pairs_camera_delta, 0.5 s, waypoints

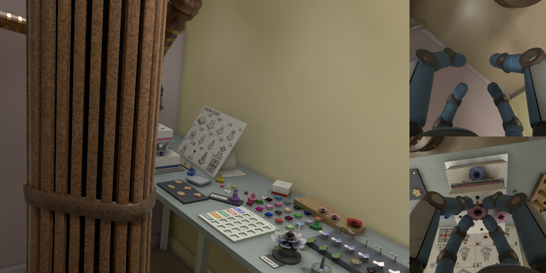R -272 -100 2034, -10 96 25, 29 -21 93, 30, tips 0 -24 178, 24 0 179, 1 25 179, -25 0 179. L -637 -137 1780, -10 96 25, 56 27 -79, 60, tips 0 40 179, 40 0 179, 0 -40 179, -39 0 179. Base. Camera 709, 10 -96 -25

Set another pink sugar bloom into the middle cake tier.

R: position x=-3 y=+24 z=+5 grip=-15 thumb thumb_x=+0 thumb_y=+3 thumb_z=-2 index index_x=-6 index_y=+0 index_z=-3 middle middle_x=-1 middle_y=-5 middle_z=-3 ring ring_x=+6 ring_y=+0 ring_z=-3 | L: position x=+0 y=+0 z=+0 grip=+1 thumb thumb_x=+0 thumb_y=+0 thumb_z=+0 index index_x=+0 index_y=+0 index_z=+0 middle middle_x=+0 middle_y=-1 middle_z=+0 ring ring_x=-1 ring_y=+0 ring_z=+0 | base forward=+0 left=+0 turn_left=+0.0
